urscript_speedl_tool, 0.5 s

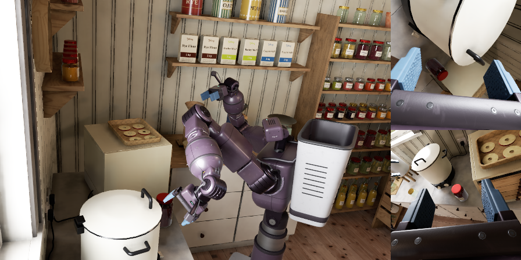R 126 538 1835, -74 30 -60, -54 27 80, 70. L 16 735 1067, -64 73 24, -69 -68 25, 94. Camera 1999, 4 37 93, 99 -11 0

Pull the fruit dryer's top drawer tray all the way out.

speedl(in_tool([-0.102, 0.174, 0.092, -0.13, -0.27, -0.13]), a=5) # right
rq_move(86) # right
speedl(in_tool([-0.001, 0.000, 0.000, 0.00, 0.00, 0.00]), a=5) # left
rq_move(0) # left
